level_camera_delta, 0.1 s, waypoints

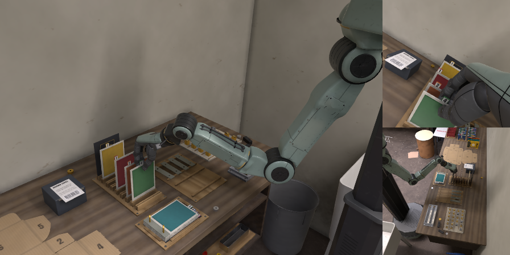R -152 732 1044, -21 98 1, -72 -16 68, 0, tips 20 46 149, 31 65 150, 8 65 150, -13 48 75. Base. Camera 899, 2 48 88, 100 -3 0

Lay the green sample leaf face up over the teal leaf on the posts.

R505468499487502493500t502519493i498490496m499493496r500501496 B500500501
